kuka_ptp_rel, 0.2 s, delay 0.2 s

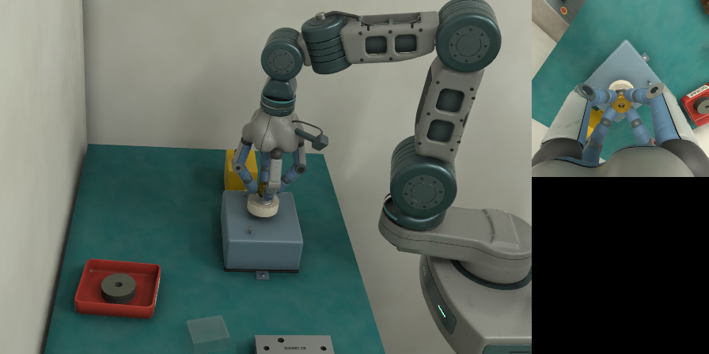R joints 12 4 -9 123 -1 66 -16, 481 -106 142, 0 1 -100, 100 2 0, 25, tips 0 -20 156, 22 0 157, 0 24 157, -21 0 157. Torso joints 561. Base. Camera 681 956 870, -15 -82 -55, -99 11 11

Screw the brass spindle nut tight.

PTP_REL {A1 -3.49, A2 5.66, A3 0.73, A4 -0.70, A5 -0.21, A6 0.21, A7 21.33}
GRIP(9.9)
SET_base({forward -0.1, left 0.0, turn_left 0.05})
